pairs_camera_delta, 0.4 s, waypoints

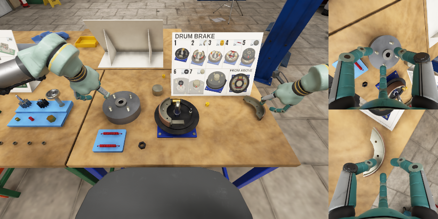R 476 -30 674, -7 30 95, 100 4 6, 39, tips 0 -26 147, 24 14 146, -24 14 147. L -260 -68 577, -4 25 97, -8 -97 24, 56, tips 0 36 147, 31 -18 146, -31 -18 147. Base. Head 0 51. Camera 570, 0 -63 -78

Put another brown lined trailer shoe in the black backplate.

R: position x=+1 y=+16 z=+21 rotation rx=+0.1 ry=+0.5 rz=+0.2 grip=-15 thumb thumb_x=+0 thumb_y=+9 thumb_z=+0 index index_x=-5 index_y=-3 index_z=+0 middle middle_x=+7 middle_y=-3 middle_z=+0 | L: position x=+0 y=+0 z=+0 grip=+1 thumb thumb_x=+0 thumb_y=+0 thumb_z=+0 index index_x=+0 index_y=+0 index_z=+1 middle middle_x=+0 middle_y=+0 middle_z=+0 | base forward=+0 left=+0 turn_left=+0.0
